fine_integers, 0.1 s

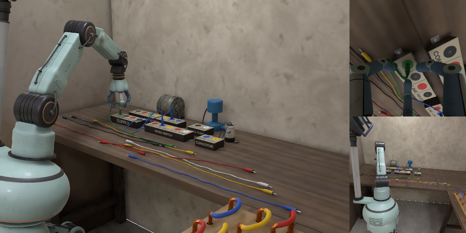R 524 199 64, 0 0 -100, 49 -87 0, 41, tips 0 -31 132, 24 13 133, -24 14 133. Base. Camera -760 -1315 560, 72 64 -26, 66 -75 -1
52441,19893,6375,30350,7988,-72,4148,0,-3142,13210,2360,1348,13273,-2378,1404,13272,0,0,0

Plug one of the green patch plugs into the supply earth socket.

52437,19905,6349,30347,7983,-77,4260,0,-3249,13232,2401,1359,13261,-2367,1418,13260,3,5,0
